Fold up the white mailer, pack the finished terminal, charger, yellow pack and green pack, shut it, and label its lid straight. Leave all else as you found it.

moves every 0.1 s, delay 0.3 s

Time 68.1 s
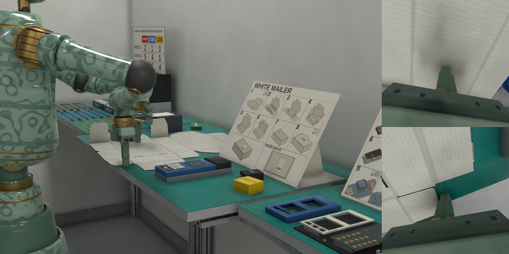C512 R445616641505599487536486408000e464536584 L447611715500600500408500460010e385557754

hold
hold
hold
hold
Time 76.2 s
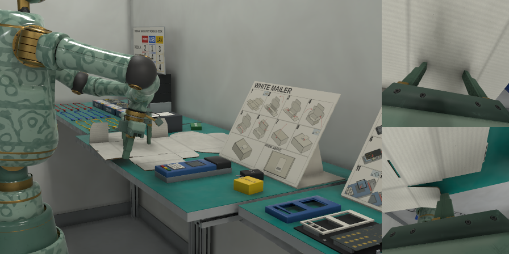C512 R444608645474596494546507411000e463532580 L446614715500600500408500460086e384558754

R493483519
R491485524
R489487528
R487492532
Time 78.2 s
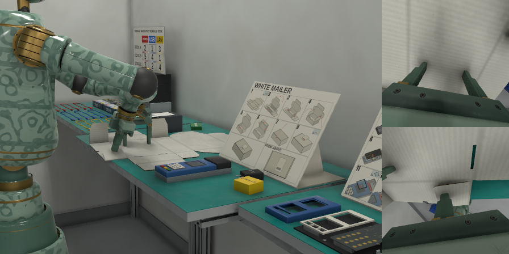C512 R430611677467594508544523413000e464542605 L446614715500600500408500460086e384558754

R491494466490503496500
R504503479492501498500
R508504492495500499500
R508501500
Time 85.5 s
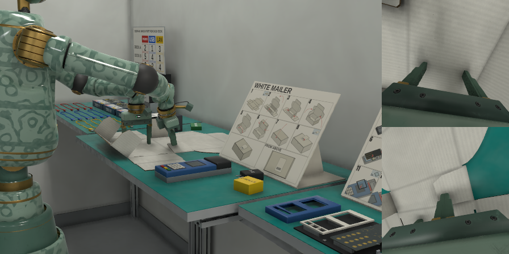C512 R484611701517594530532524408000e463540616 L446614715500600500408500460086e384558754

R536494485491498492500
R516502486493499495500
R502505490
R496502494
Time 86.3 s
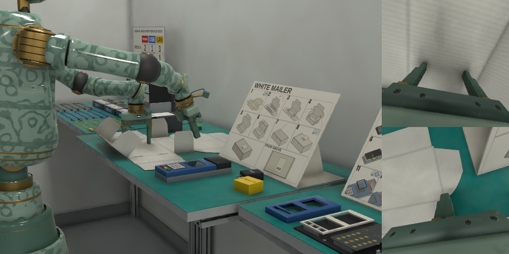C512 R505603693533593514540500408000e464533620 L446614715500600500408500460086e384558754

R472484489
R468488487500500500500
R465495486500500499500
R465501486500500499500
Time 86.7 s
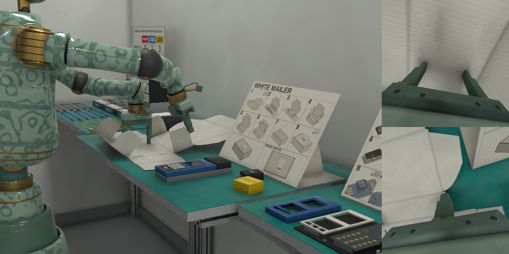C512 R499596690534593515540500408000e467528614 L446614715500600500408500460086e384558754

R468507487500500499500
R472511489501500499500
R479512492
R487512495500500501500
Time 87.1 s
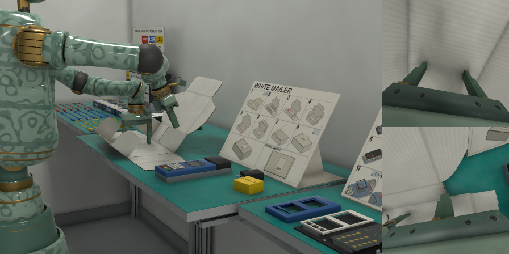C512 R485591685537592516540500408000e468525606 L446614715500600500408500460086e384558754

R494512498
R498513499
hold
hold
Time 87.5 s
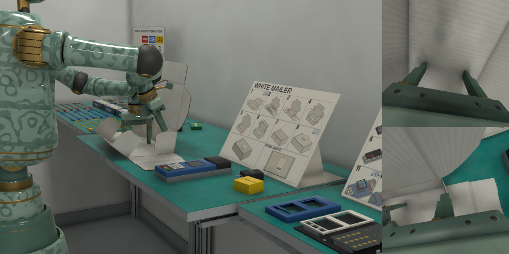C512 R476594681539590517540500408000e468526603 L446614715500600500408500460086e384558754

R502505501500500500500
hold
hold
L499498500
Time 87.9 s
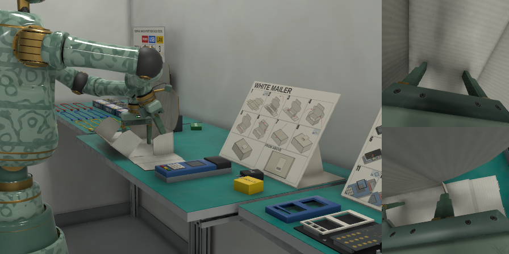C512 R475596680539591517540500408000e467527603 L446614715500600500408500460086e384558754

L497484500
L491469502
L481464504
L470469507
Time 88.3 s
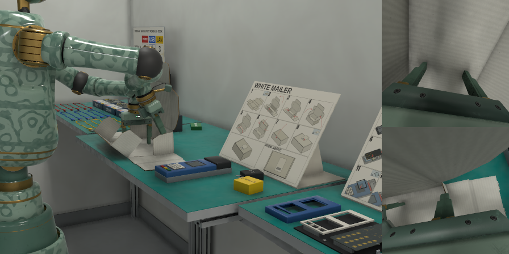C512 R475596681539590517540500408000e468528603 L446614715500600500408499460087e384558754

L462476509e478488526
L459480510
L459483512
L465489523500499501500
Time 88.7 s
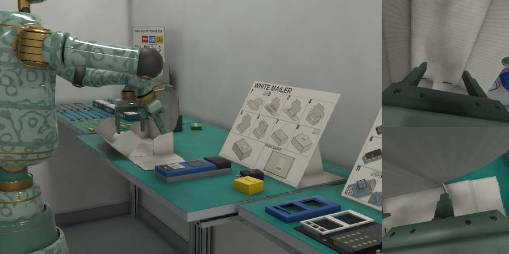C512 R475596681539590517540500408000e468527603 L438600717500600500408501461087e381551763

L475496531
L496498527
L516498517
L526498512
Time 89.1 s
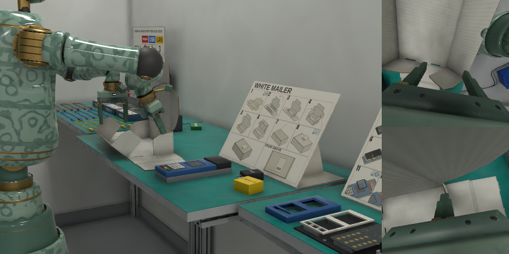C512 R475596681539590517540500408000e467527603 L421593723501600501408501461087e368546774

L527500511e513503492
L526504511e512507491
L524507510
L520509509
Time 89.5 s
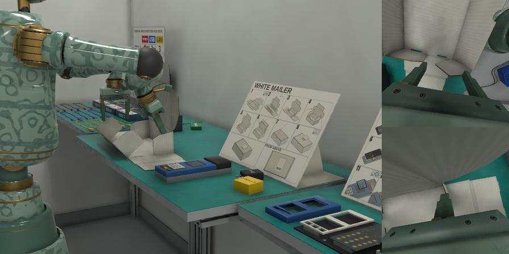C512 R475596681539590517540500408000e467527603 L425592732499600500408499460087e366544776

L516510507
L509511504
L504511501
L500510500
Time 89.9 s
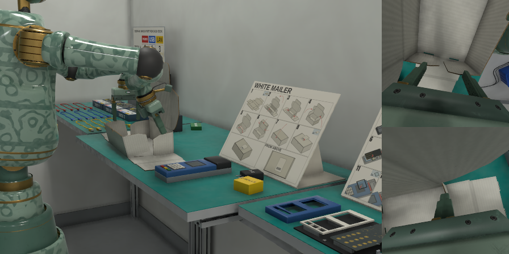C512 R475596681539590517540500408000e467527603 L435593736499600500408499460087e371546772

hold
hold
R498492503e501491505
R497481503499500502500
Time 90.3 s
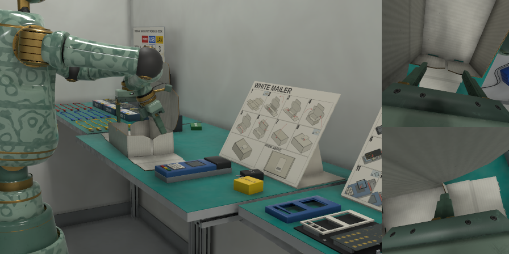C512 R475596681540590517540500408000e467527603 L437595738499600500408499460085e373547771

R502488485496500505500
R507504461492500508500
R509512449491500510500
R509513448491500510500
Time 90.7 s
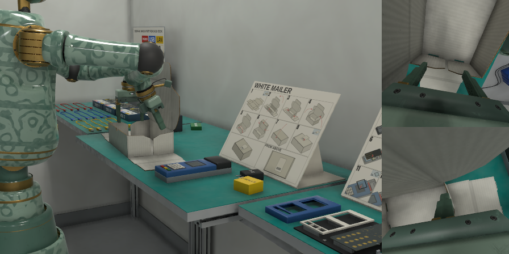C512 R474591681538591516540500408000e468524604 L438595738500600500408500460086e373547771

R509513449491500510500
R509512448490501510500
R509512448490501510500
R508514451491500510500
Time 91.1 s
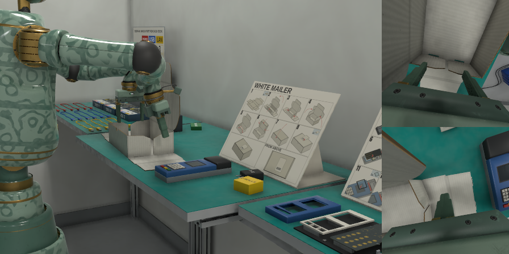C512 R478596659524597504540493409000e467523590 L438595738500600500408500460086e373547771

R506520461493500508500
R504526474495500505500
R502527488497500503500
R501526497
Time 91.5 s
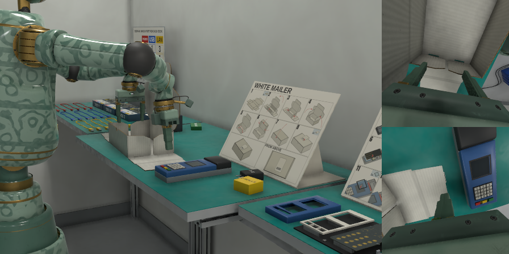C512 R482602637509599491542488410000e464523577 L438595738500600500408500460086e373547771

R500521501
R499516501
R500508500
R500504500
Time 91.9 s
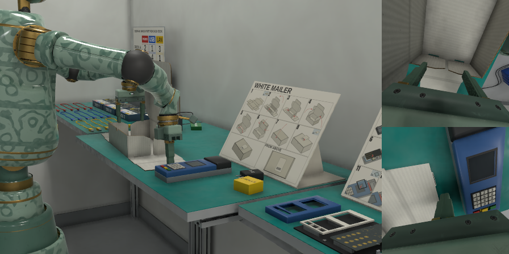C512 R483614632505599487542486410000e463528576 L438595738500600500408500460086e373547771

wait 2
R500502502
R500501504
R499501507
R497501509501500499500
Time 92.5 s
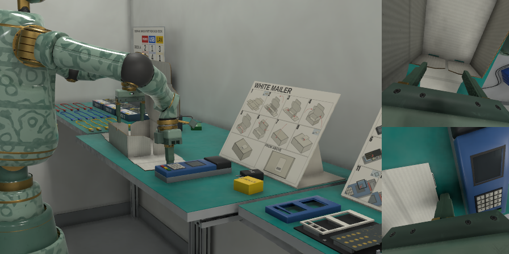C512 R483616632506599487542486410000e463530576 L438595738500600500408500460086e373547771

R498499507503499494500
R499496504506498488500
R499494503507500485500
R498493504508502487500
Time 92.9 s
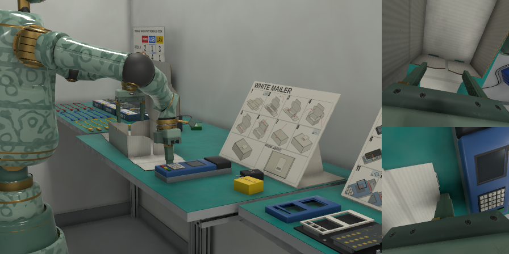C512 R482616634508599487542485410000e463530578 L438595738500600500408500460086e373547771

R498491504510504493500
R497488505512505500500
R496487506514504504500
R496486507516501506500
